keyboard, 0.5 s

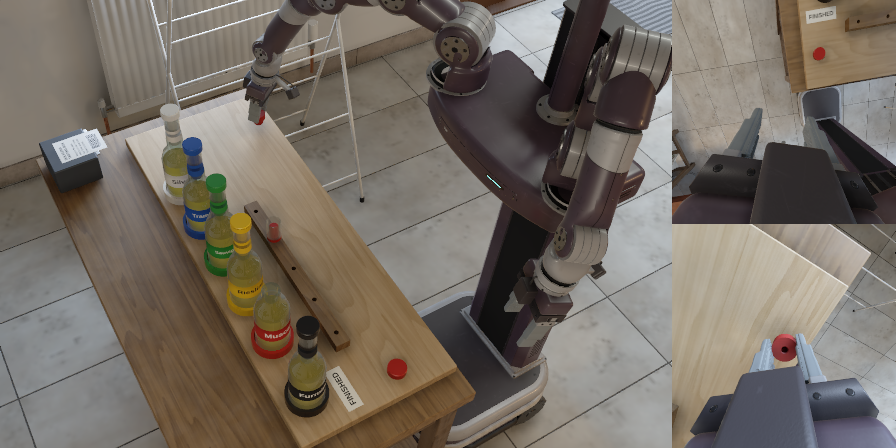R -152 1409 1537, -17 98 6, 36 1 93, 33. L 358 1142 735, -20 98 -3, -17 0 98, 60. Base. Camera 1478, 3 77 64, 100 -4 0

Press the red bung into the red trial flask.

R> d34 r34 s97 q8 x10
